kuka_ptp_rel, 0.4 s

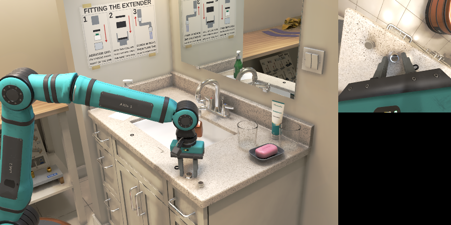R joints -7 10 97 0 73 -80, 747 89 17, 1 -1 -100, -100 4 -1, 38. Base. Camera 927 -971 733, -20 89 -41, 98 19 -6

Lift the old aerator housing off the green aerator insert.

PTP_REL {A1 0.01, A2 -0.14, A3 -0.97, A4 -0.01, A5 1.17, A6 -0.02}
GRIP(42.6)
